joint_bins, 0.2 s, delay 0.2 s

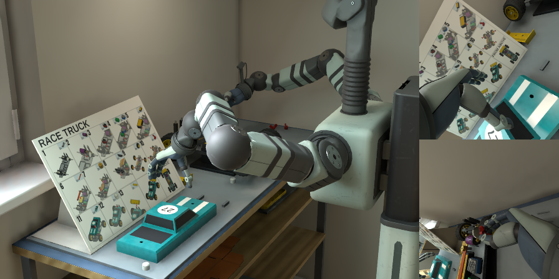R joints 124 49 17 71 -44 -47 54, 588 -255 154, -11 99 -5, 84 6 -54, 5, tips 12 30 104, 20 48 105, 5 47 105, -8 36 47. L joints 146 64 59 129 69 -1 -36, 442 258 114, 0 1 -100, -98 17 1, 81, tips 13 16 99, 17 -95 101, 4 -96 102, -11 -96 99. Torso joints 578. Base. Camera -366 1506 772, 46 -82 -35, -88 -48 -1

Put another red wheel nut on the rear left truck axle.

111 127 135 127 128 140 129 0 128 128 128 128 128 128 128 128 128 128 128 128 128 128 128 128 128 128 128 255 128 128 128 128 128 128 128 128 128 128 128 128 128 128 128 128
